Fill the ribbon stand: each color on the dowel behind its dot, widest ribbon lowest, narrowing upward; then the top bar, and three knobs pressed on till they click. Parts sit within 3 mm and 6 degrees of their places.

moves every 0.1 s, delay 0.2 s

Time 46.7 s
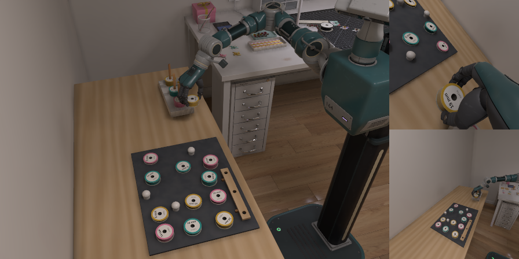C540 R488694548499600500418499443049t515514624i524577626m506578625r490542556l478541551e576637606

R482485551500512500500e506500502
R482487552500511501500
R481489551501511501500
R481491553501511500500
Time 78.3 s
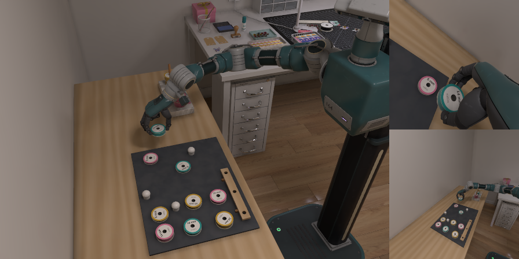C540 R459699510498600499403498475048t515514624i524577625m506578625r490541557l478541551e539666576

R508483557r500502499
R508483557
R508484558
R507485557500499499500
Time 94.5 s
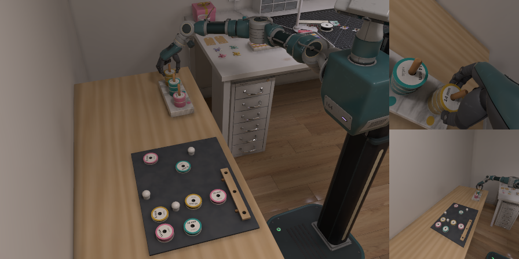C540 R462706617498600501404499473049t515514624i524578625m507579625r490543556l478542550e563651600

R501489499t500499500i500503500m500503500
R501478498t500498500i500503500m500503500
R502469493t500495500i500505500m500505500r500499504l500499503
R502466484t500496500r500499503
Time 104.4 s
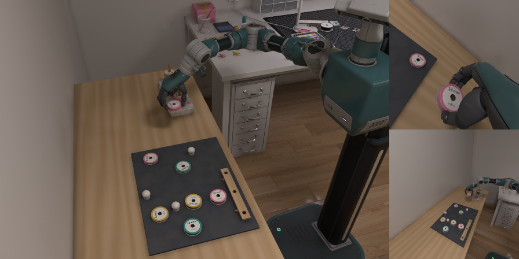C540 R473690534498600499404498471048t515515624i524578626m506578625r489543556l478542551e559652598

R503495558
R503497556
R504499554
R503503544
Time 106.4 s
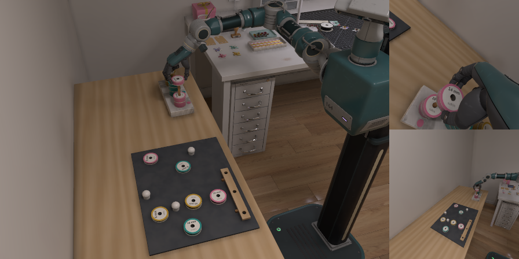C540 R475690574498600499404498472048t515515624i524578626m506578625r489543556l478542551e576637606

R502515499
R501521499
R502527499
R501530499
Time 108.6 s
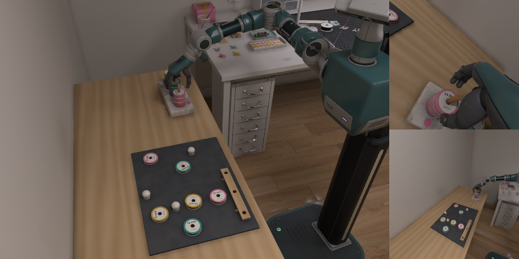C540 R476698571498600500404498472062t514508624i524585625m506585626r490541560l478540554e576638606

R518499442500491500500r500500502l500500502
R518502442500489500500l500500502
R517503442500488500500r500500502
R518504442500487500500r500500502
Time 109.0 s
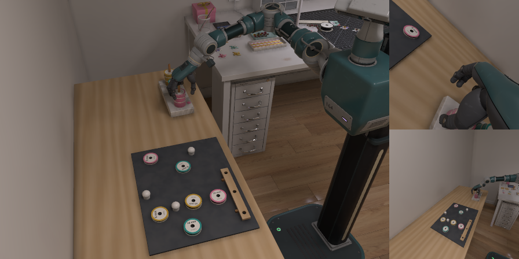C540 R482697549498600500407498462063t515508624i524586625m506585625r490541563l478540558e571642605

R518505441500486500500
R518506441500485500500r500499501e475521486
R518507442499484499500e473521482
R517508443500484500500r500499501e473520481
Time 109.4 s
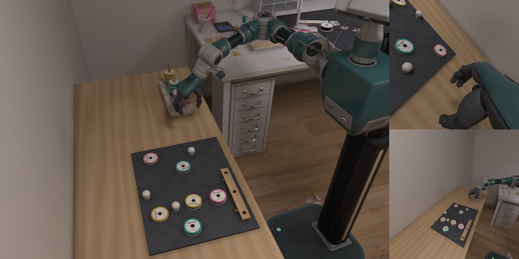C540 R488699526498600500416499446063t515508624i524586625m506585625r490541565l478540559e562651600

R518509443500484500500e472524477
R518509442500485500500
R518509442499485499500
R518511442500485500500
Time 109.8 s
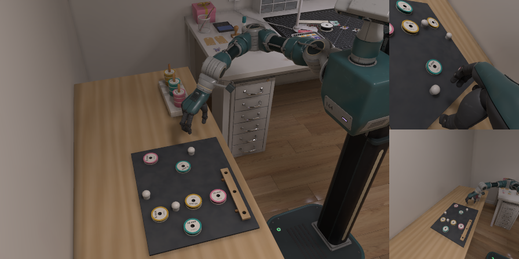C540 R495703503499600500430499429063t515508624i524586625m506585625r490540566l478540559e551660590

R518511443500485500500
R518512443500486500500
R517513444500487500500
R517514444499488500500
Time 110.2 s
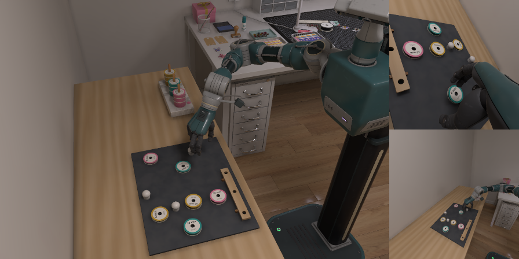C540 R502707480500600500446500416063t515508624i524586625m506585625r490540566l478540559e540670575

R517515444499489500500e482517456
R517517446500490500500
R516519451500492501500
R512519465
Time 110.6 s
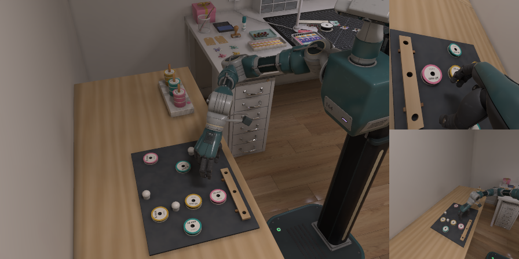C540 R508713458500600500461500408063t515508624i524586625m506585625r490540566l478540559e532678557

R507517480
R503511492500500500500
hold
hold
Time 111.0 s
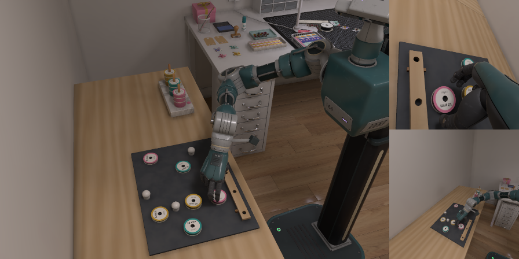C540 R511721445499600500466500406063t515508624i524586625m506585625r490540566l478540559e531683548

hold
R500504500499500500500
R500509501
R500513501499500500500
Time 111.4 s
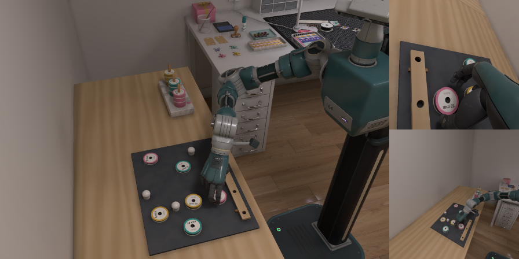C540 R511722445500600500466500406063t515508624i524586625m506585625r490540566l478540559e531683548

R501512500
R501508499
hold
hold
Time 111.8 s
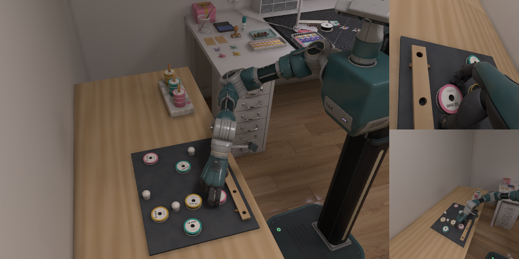C540 R511727446500600499466499406063t515508624i524586625m506585625r490540566l478540559e533685549

hold
Rt500505500i500495500m500495500
hold
Rt500505500i500495500m500495500
Rt500504500i500495500m500495500
Rt500504500i500495500m500495500
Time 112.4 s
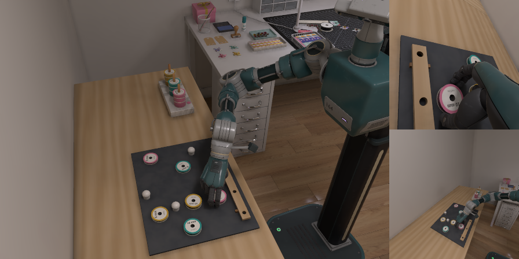C540 R511727445500600499466499406055t515511624i524581625m506581626r490540566l478540559e533685549

Rt500499500i500495500m500499500
Rt500501500i500499500m500499500
Rt500506500i499499500m500497499r500500499
Rt500512499i499497500m500495499r500500497l501500497
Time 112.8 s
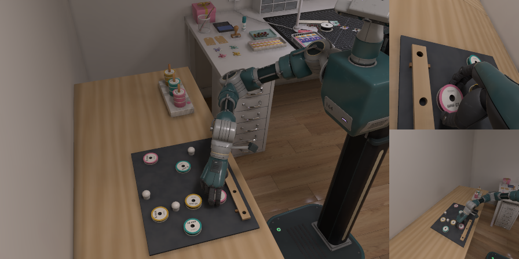C540 R511727445500600499466499406051t515512625i524577626m506579626r490540566l478540559e533685549

hold
R501496501t500511499i500494499m500494499r500500497
R500488503m500493499r500500497l501501498
R498481511l501501498
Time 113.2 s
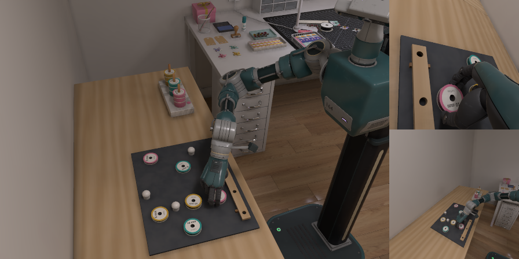C540 R511727445500600499466499406049t515514624i524578626m506578626r490540563l479540557e533685549

R495478523500501500500t501511499r500500497l500500498
R492479533500503500500r500501497l500500498
R490479538500505500500
R490481539501507500500r500501497l500501498
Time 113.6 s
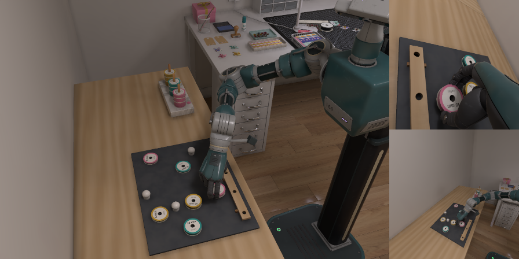C540 R509719452500600499465499406049t515513625i524577625m506578626r490540560l479540554e533680557

R489483540501508500500e511482534
R489484540500508500500e513480534
R489485540500509500500r500501499l500501499
R489485540500509500500
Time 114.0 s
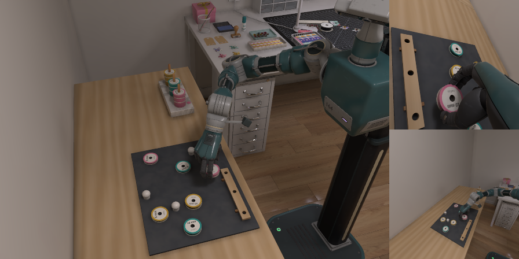C540 R504711470499600499455499411049t515513625i524577625m506578626r490541557l478541552e537673570

R490486540500510500500
R489486541501510500500r500501499
R490487541501511500500
R489487541501511500500
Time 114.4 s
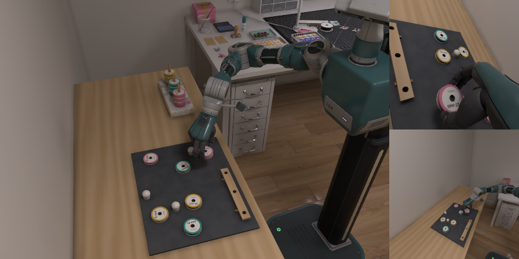C540 R500706484499600498445498417049t515513625i524577625m506578626r490542556l478542551e544666582

R489487541500511500500
R489487541500511501500
R489488541500512500500
R490488540501512500500
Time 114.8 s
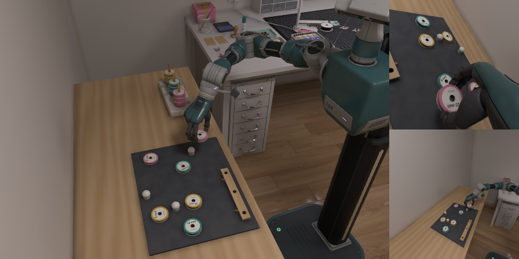C540 R495701501499600499433498426049t515513625i524577625m506578626r490542556l478542551e552659592

R489488541501512500500
R489489541500512500500
R489489542500511500500
R489489541500511500500
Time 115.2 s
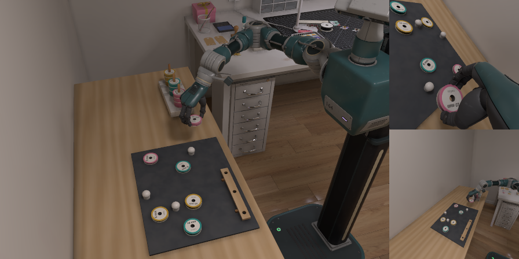C540 R491696518499600499422499438049t515513625i524577625m506578626r490542556l478542551e561651599

R489490541501511500500
R489490541500511500500
R489491542500510501500
R489491542500509501500
